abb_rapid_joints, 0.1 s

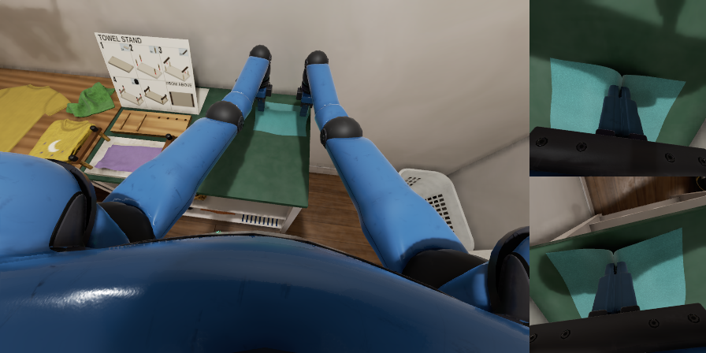R joints -12 64 32 0 -95 -76, 727 -81 49, 0 0 -100, -100 3 0, 2. L joints -9 65 29 0 -94 -83, 733 115 47, -1 0 -100, 100 -4 -1, 2. Torso joints 545. Base. Head 8 64. Camera 91 9 650, 43 6 -90, 14 -99 0
T_ROB_R: MoveAbsJ [-11.7,63.6,31.5,0.2,-95.1,-76.3], vmax, fine, tool0;
T_ROB_R: g_MoveTo 2.0;
T_ROB_L: MoveAbsJ [-8.8,64.6,29.2,-0.1,-94.2,-83.3], vmax, fine, tool0;
T_ROB_L: g_MoveTo 2.0;
Set_torso [545.0];
Set_base [0.0,0.0,0.0];
Set_head [8.0,64.1];

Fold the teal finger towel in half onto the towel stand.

T_ROB_R: MoveAbsJ [-11.7,63.8,30.8,0.2,-94.6,-76.3], vmax, fine, tool0;
T_ROB_R: g_MoveTo 0.0;
T_ROB_L: MoveAbsJ [-8.8,65.0,28.1,-0.1,-93.5,-83.3], vmax, fine, tool0;
T_ROB_L: g_MoveTo 0.0;
Set_torso [569.4];
